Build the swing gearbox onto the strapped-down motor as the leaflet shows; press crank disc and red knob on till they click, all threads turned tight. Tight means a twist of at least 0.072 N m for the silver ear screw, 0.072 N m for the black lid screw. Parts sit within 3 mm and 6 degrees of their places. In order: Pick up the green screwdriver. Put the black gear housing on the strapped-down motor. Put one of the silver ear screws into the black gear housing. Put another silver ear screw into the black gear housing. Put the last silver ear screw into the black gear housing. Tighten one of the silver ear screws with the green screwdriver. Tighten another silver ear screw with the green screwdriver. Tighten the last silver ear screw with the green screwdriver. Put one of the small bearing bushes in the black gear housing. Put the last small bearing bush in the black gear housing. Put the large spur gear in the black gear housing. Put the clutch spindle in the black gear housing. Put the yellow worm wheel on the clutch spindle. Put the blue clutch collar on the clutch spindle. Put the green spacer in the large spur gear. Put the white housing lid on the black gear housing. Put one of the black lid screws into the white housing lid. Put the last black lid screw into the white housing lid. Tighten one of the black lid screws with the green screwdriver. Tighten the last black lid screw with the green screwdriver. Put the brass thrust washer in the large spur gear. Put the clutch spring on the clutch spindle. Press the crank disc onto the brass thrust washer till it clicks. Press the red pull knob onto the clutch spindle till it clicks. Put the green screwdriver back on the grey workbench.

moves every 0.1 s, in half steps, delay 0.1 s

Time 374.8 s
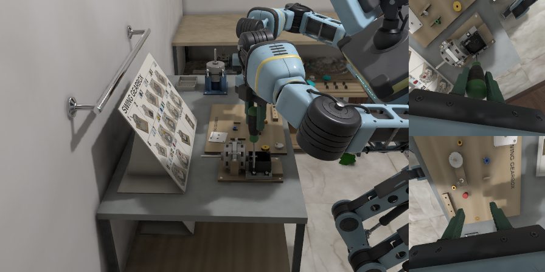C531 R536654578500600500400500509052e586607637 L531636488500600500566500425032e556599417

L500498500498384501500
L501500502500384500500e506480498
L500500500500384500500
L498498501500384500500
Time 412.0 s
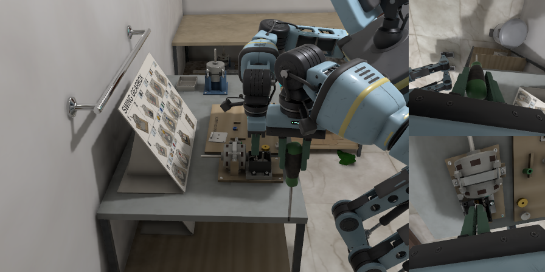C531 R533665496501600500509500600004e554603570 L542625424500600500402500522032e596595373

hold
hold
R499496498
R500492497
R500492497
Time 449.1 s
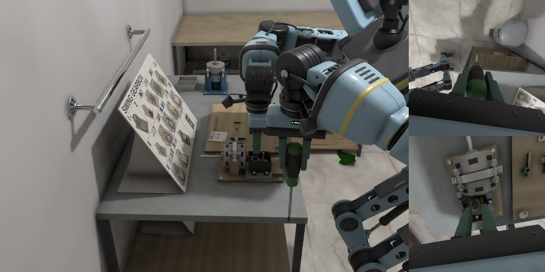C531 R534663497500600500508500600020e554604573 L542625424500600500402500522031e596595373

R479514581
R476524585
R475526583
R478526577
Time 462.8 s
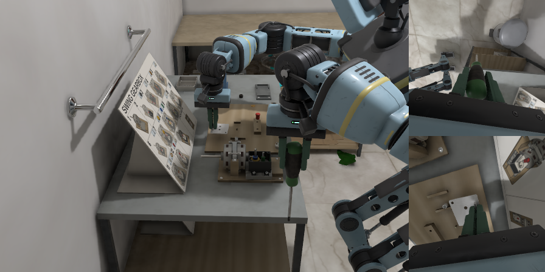C531 R505669544500600500401500511003e558613600 L542625424500600500402500522031e596594373

R543474426500436500500
R547480423500434500500
R545480422500434500500
R545480422500434500500
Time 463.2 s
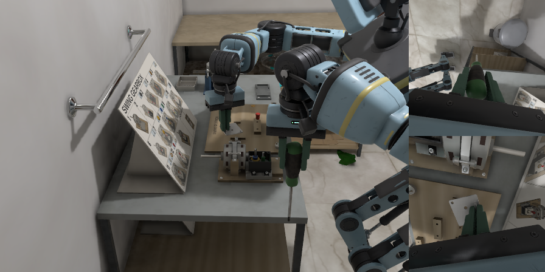C531 R514663528500600500407500464003e556610594 L542625424500600500402500522031e596594373

R544480423500434500500
R545480422500432500500
R544480423500434500500e494482446
R544480423500434500500
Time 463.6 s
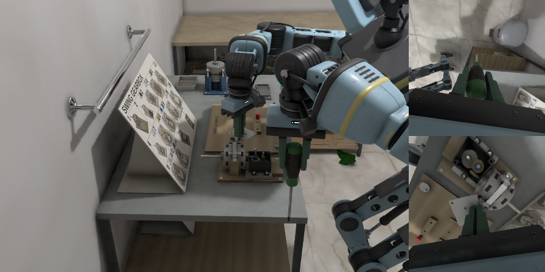C531 R524659510500600500436500423003e554608583 L542625424500600500402500522031e596594373

R545482425500434500500
R541484430500436500500
R536490440500442500500
R525504458500462500500
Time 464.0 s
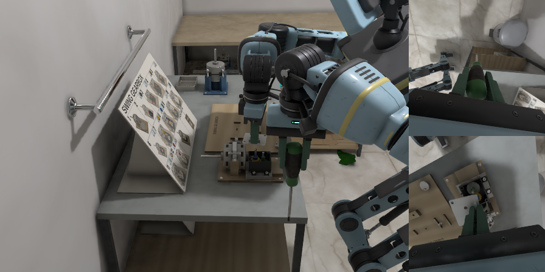C531 R533655495500600500479500402003e553606571 L542625424500600500402500522031e596595373

R511520478500486500500
R504518492499496498500
R502506496
R502500499500500500500
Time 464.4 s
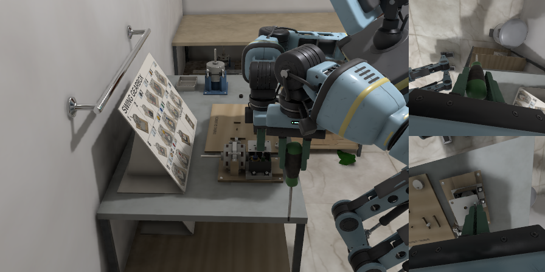C531 R536658490500600500492500400003e553607566 L542625424500600500402500522031e596595373

R500500500
hold
R500502500
R503504500
R503506500
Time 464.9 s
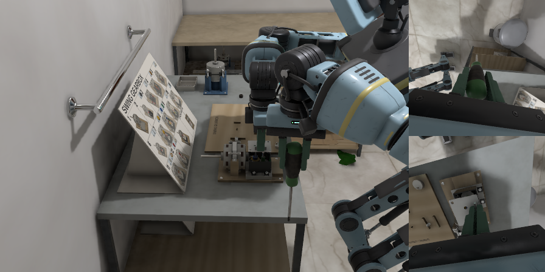C531 R536658490500600500491500400003e553607565 L542625424500600500402500522031e596595373

R501508502
R501508502
R503510500
R502510499
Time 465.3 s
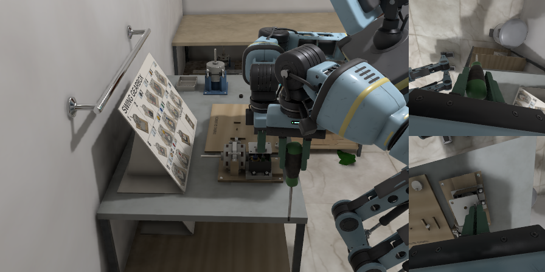C531 R536659490500600500491500400003e553608566 L542625424500600500402500522031e596595373

R500510500
R500510500
R500512500
R500510500
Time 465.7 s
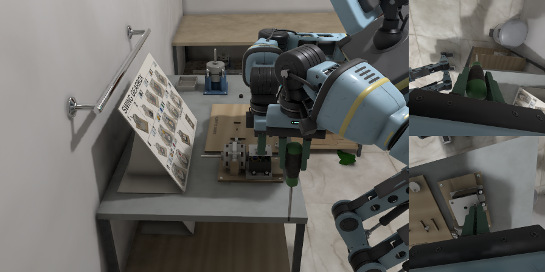C531 R536662490500600500491500400003e553609566 L542625424500600500402500522031e596595373

R500510500
R500510500
R500510500
R500510500
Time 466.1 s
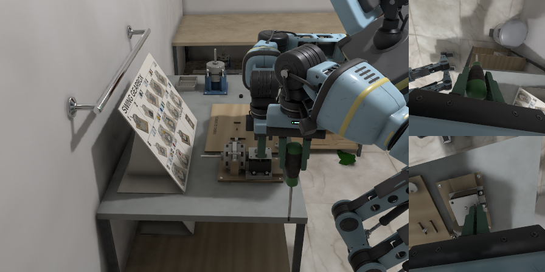C531 R536664490500600500491500400003e553610566 L542625424500600500402500522031e596595373

R500510500
R500510500
R500508500
R500506500
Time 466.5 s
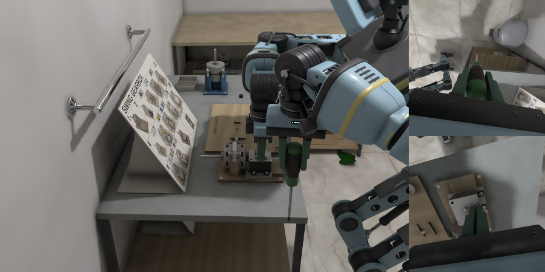C531 R536666490500600500491500400003e553612566 L542625424500600500402500522031e596595373

hold
R500500500
hold
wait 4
R500500500500500500511
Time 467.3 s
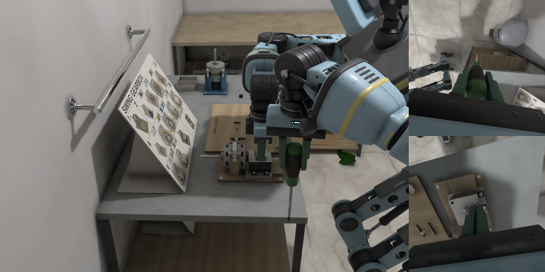C531 R536666490500600500491500400003e553612566 L542625424500600500402500522031e596595373

hold
hold
R501484502
R501458504500500500503
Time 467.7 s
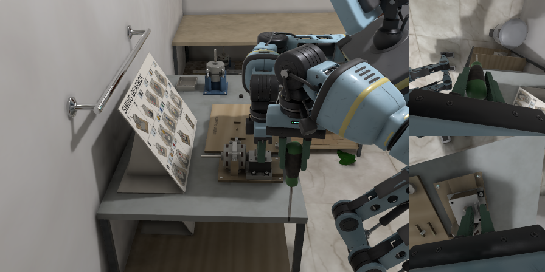C531 R536666490500600500491500400014e553612566 L542625424500600500402500522031e596595373

R505452518500514500500
R510466539500538500500
R512486560500556500500
R515500570500562500500
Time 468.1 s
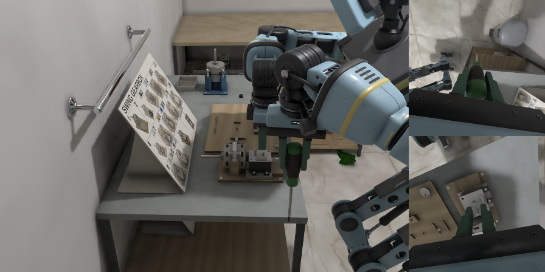C531 R538658496500600500473500404017e553607570 L542625424500600500402500522031e596595373

R519506572500564500500
R520508574500566500500
R519508572500566497500
R517508573500566497500
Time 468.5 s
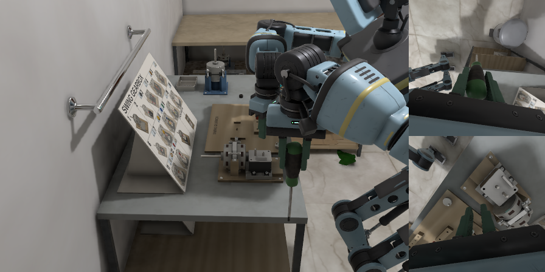C531 R542659512499600500431499427017e555607586 L542625424500600500402500522031e596595373

R517508573500566500500e522492570
R520508574500566500500
R520506574500566500500
R519508572502566499500
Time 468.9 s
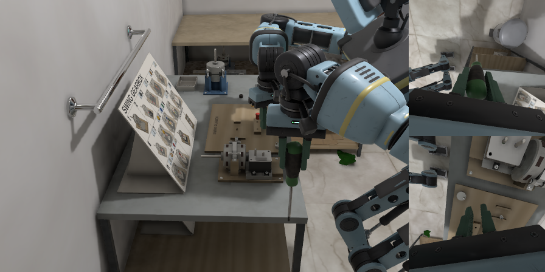C531 R545660526499600499407499463017e559607602 L542625424500600500402500522031e596594373

R516506572502566499500
R517508573500566500500
R518508575500566500500
R520508574499566498500
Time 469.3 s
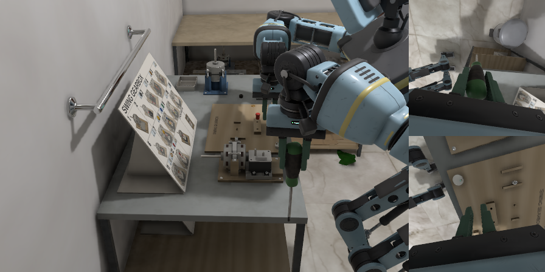C531 R550662544499600500402499518017e567608617 L542625424500600500402500522031e596594373

R519508572499566498500e552498561
R519508572502566499500
R519506572502566499500
R517506573500566500500
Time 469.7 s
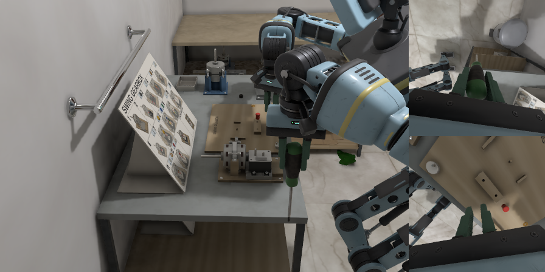C531 R554664559500600500422500563017e579609631 L542625424500600500402500522031e596595373

R517508573500564500500
R519508572500564500500
R519506572502566499500
R518506571502566499500
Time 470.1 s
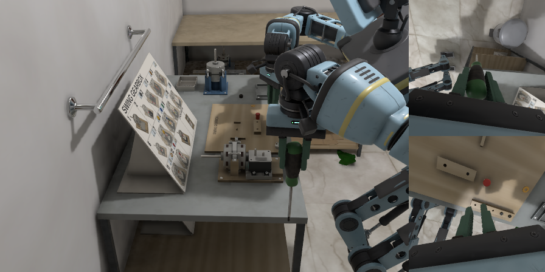C531 R558666575500600499461500592017e593611642 L542625424500600500402500522031e596595373

R515508567500564500500e569504532
R514510558500560500500
R510516542500542500500
R506526525500518500500
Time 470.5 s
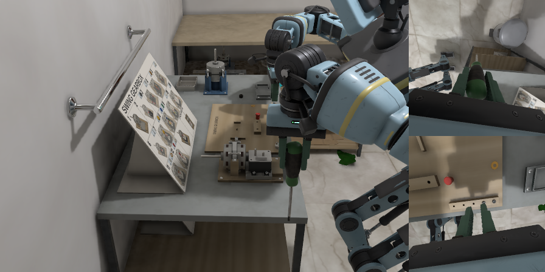C531 R561667589500600500506500600017e608613649 L542625424500600500402500522031e596595373

R504522512
R502510503502500499500
R501502502
R500500500500500500500
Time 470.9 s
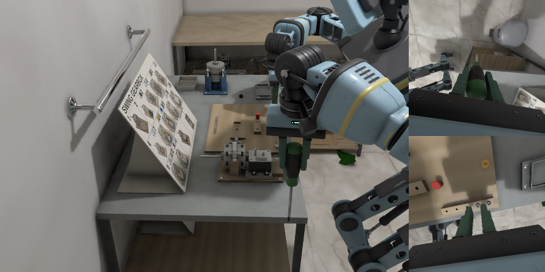C531 R562671591500600500511500599017e612614651 L542625424500600500402500522031e596595373

hold
R498508501
R498520504
R498524504
R497522502
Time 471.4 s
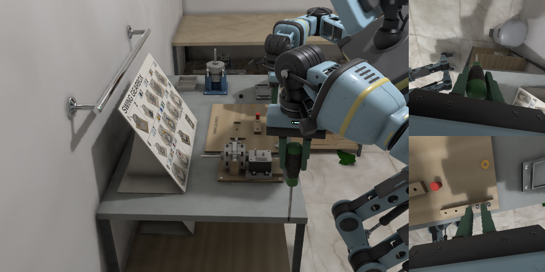C531 R561673592500600500511500599017e612615651 L542625424500600500402500522031e596595373

R497516500
hold
hold
R500500500500500500483
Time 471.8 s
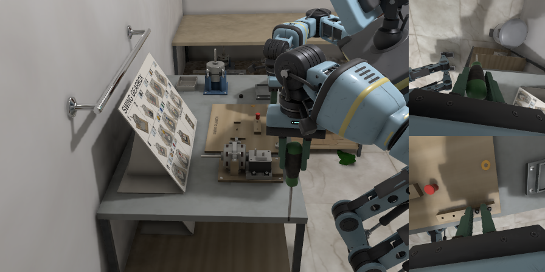C531 R561677592500600500511500599017e611616651 L542625424500600500402500522031e596595373

hold
hold
hold
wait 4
R500472500
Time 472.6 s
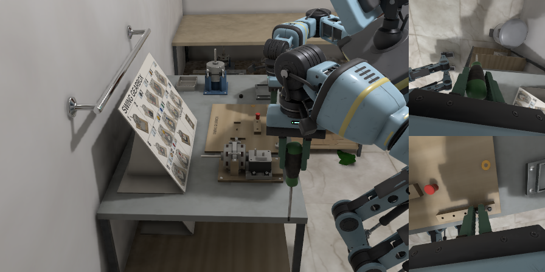C531 R561677592500600500511500599008e611616651 L542625424500600500402500522031e596595373

R497448492
R488446462
R478460430e422474469
R470472409
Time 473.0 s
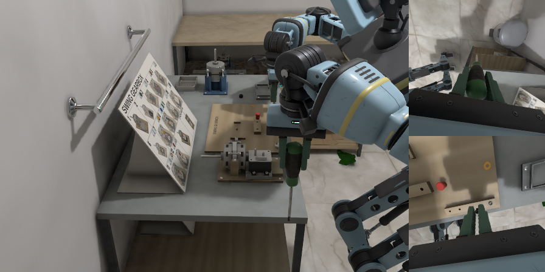C531 R560668589500600500511500599008e608614650 L542625424500600500402500522031e596595373

R468482403
R469486400
R470488401
R469488400500498500500e416480425
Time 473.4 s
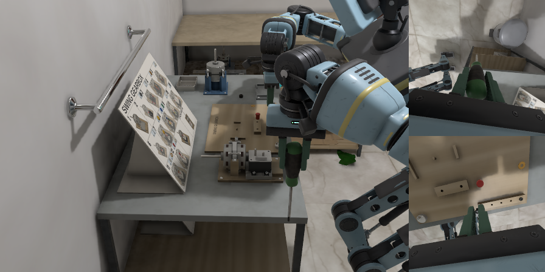C531 R553663568500600500511500599008e587609638 L542625424500600500402500522031e595595373

R467486401
R467486401
R467486401
R468488403
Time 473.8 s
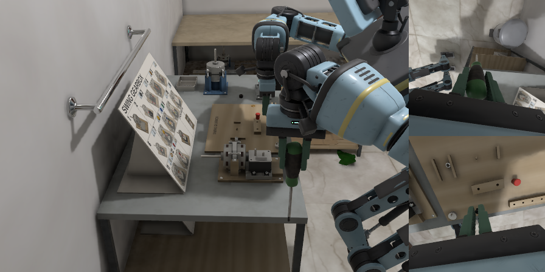C531 R546661546501600501510499600008e569605620 L542625424500600500402500522031e595595373

R470486401
R469486400e462484407
R466486399500498503500
R466488399
